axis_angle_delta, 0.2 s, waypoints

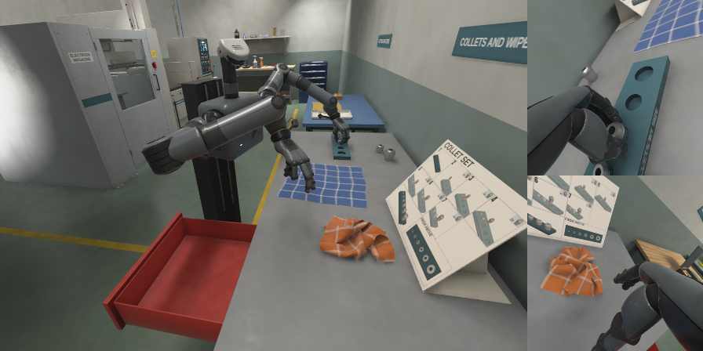R 470 -249 1039, 3 -1 -100, 88 -47 3, 96, tips 17 -13 122, 29 106 123, 6 107 125, -13 40 67. L 419 541 890, 4 0 -100, -92 40 -3, 24, tips 17 -27 124, 25 -68 125, 6 -67 125, -14 -42 57. Base. Camera 726 -881 1430, -46 75 -48, 87 50 -5

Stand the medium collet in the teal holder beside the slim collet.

right position: 0.0 0.0 0.0; thumb: 0.0 0.0 0.0; ring: 0.0 0.0 0.0
left position: 0.0 0.0 0.0; gripper: 2.9; thumb: 0.0 0.3 0.0; index: 0.0 -0.3 0.0; middle: 0.0 -0.3 0.0; ring: 0.0 0.1 0.1
base: 0.0 0.0 0.0
